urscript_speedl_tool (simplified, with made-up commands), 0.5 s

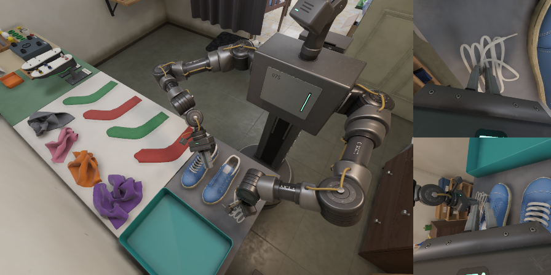R -24 747 365, 27 61 -75, -79 59 19, 13. L 126 901 226, 0 100 0, -27 0 96, 14. Base. Camera 920, -4 83 56, 100 4 0

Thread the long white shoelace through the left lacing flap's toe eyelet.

right: speedl(in_tool([0.085, 0.033, 0.067, -0.51, -0.42, 0.69]), a=5)
right: rq_move(224)
left: speedl(in_tool([-0.008, 0.005, -0.033, 0.00, 0.00, 0.00]), a=5)
left: rq_move(223)
set_base([0.000, 0.000, 0.000])
